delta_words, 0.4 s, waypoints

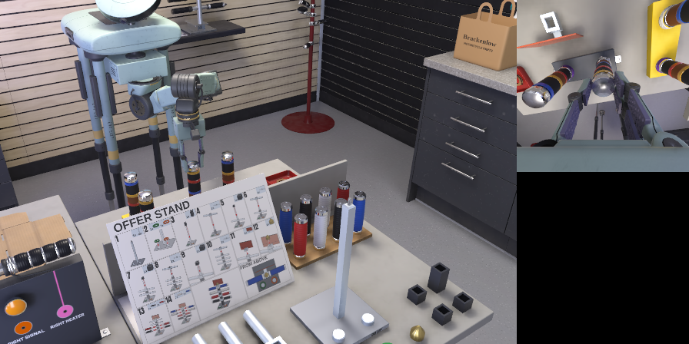R -208 729 1324, 0 100 0, -94 0 -34, 37. Base. Camera 918, -1 50 87, 100 1 0

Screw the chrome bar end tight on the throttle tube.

R near 1 cw 56 close 8 B500500500
